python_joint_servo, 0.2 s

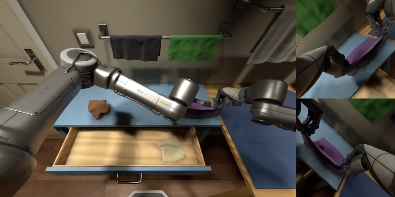R joints 24 86 -43 136 41 -55 60, 526 -353 929, 1 0 -100, 98 18 1, 0, tips 19 50 132, 26 59 137, 6 57 135, -11 52 131. L joints 86 18 -91 113 42 -84 107, 525 -161 928, 0 0 -100, -97 24 0, 0, tips 18 -49 133, 26 -60 136, 6 -58 135, -11 -54 132. Torso joints 714. Base. Head 0 47. Camera 135 -3 1413, 68 0 -73, 0 -100 0
right.servo_j([0.415, 1.502, -0.747, 2.370, 0.718, -0.953, 1.045])
right.gripper.move(0.000)
right.move_thumb(0.019, 0.050, 0.132)
right.move_index(0.026, 0.059, 0.137)
right.move_middle(0.006, 0.057, 0.135)
right.move_ring(-0.011, 0.052, 0.131)
left.servo_j([1.494, 0.314, -1.580, 1.981, 0.735, -1.464, 1.859])
left.gripper.move(0.000)
left.move_thumb(0.018, -0.049, 0.133)
left.move_index(0.026, -0.060, 0.136)
left.move_middle(0.006, -0.058, 0.135)
left.move_ring(-0.011, -0.054, 0.132)
torso.move(0.714)
base.move(0.000, 0.000, 0.000)
head.move(-0.001, 0.820)

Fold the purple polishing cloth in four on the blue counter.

right.servo_j([0.451, 1.482, -0.765, 2.346, 0.760, -0.978, 1.014])
right.move_thumb(0.019, 0.061, 0.128)
right.move_index(0.022, 0.045, 0.132)
right.move_middle(0.007, 0.053, 0.133)
left.servo_j([1.497, 0.310, -1.582, 1.950, 0.760, -1.441, 1.837])
left.move_thumb(0.019, -0.061, 0.128)
left.move_index(0.023, -0.048, 0.131)
left.move_middle(0.006, -0.054, 0.133)
torso.move(0.717)
head.move(-0.003, 0.821)
